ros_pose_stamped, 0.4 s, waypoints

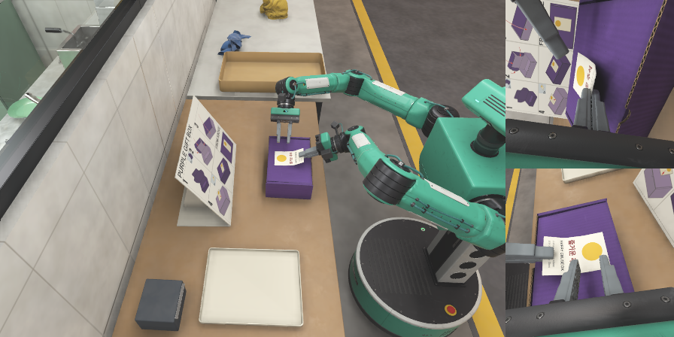R 679 -169 915, 4 78 -62, 100 -6 -1, 27. L 606 -116 886, 88 -2 -47, -47 1 -88, 0. Base. Camera 737 811 1801, 4 -68 -73, -100 -5 -1
right_pose: {position: {x: 0.6793, y: -0.1686, z: 0.9151}, orientation: {x: -0.655, y: -0.618, z: -0.314, w: 0.302}}
right_gripper: {position: 0.0272}
left_pose: {position: {x: 0.6064, y: -0.1161, z: 0.8855}, orientation: {x: -0.599, y: 0.612, z: -0.371, w: 0.359}}
left_gripper: {position: 0.0000}
base: {forward: 0.0000, left: 0.0000, turn_left: 0.000}

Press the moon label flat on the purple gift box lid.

right_pose: {position: {x: 0.6777, y: -0.1354, z: 0.8811}, orientation: {x: -0.655, y: -0.617, z: -0.315, w: 0.301}}
left_pose: {position: {x: 0.6048, y: -0.1159, z: 0.8815}, orientation: {x: -0.599, y: 0.613, z: -0.370, w: 0.359}}
